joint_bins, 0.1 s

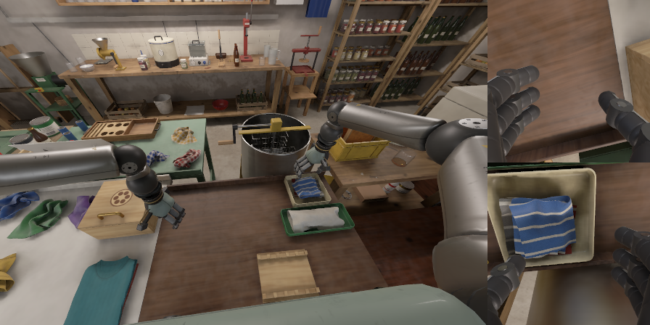R joints 93 47 -109 73 -72 11 26, 598 -370 185, 0 8 -100, -3 100 8, 89, tips 0 -54 145, 23 53 147, 0 53 147, -23 53 147. L joints 97 49 -114 118 -72 -5 45, 441 249 176, -1 2 -100, 38 93 2, 60, tips 0 40 145, 23 -37 147, 0 -37 147, -23 -38 147. Torso joints 851. Base. Camera 136 -9 777, 68 -8 -73, -11 -99 0

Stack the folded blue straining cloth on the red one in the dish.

130 130 127 136 126 126 133 200 128 128 128 128 128 128 128 128 128 128 128 128 125 127 127 126 130 125 127 121 128 128 128 128 128 128 128 128 128 128 128 128 134 128 128 128
